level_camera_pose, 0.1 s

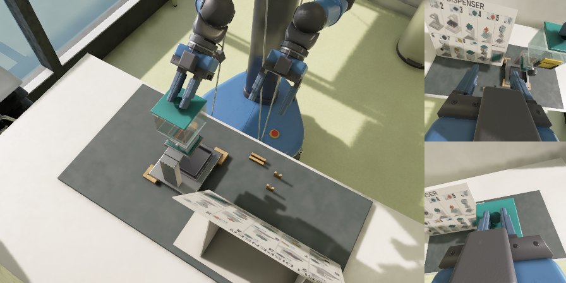R -83 715 533, -42 63 -65, -84 0 54, 25. L 135 755 554, -42 61 -67, -84 0 53, 72. Base. Camera 1806, 0 86 51, 100 0 0
R479679383458563435416500554025 L534689388458561433416500553072 B500500500

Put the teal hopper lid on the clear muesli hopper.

R479681383458564435416500554000 L534689389
